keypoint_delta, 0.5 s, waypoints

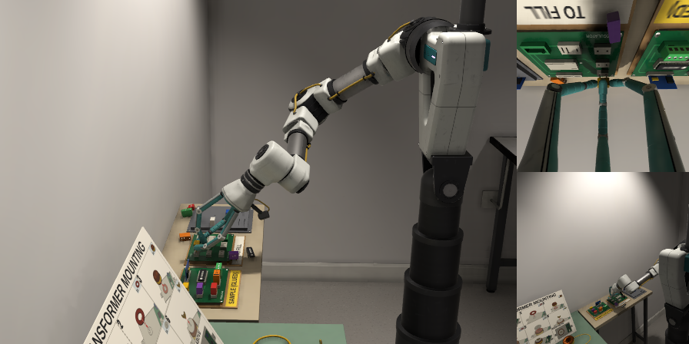R -159 684 1443, -67 74 2, -40 -34 -85, 24, tips 0 -18 200, 17 11 200, 16 -9 181. Base. Camera 1537, 0 33 95, 100 0 0

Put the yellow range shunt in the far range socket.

R500510502492494486504504511t500504499i495494498m500500500 B500500500
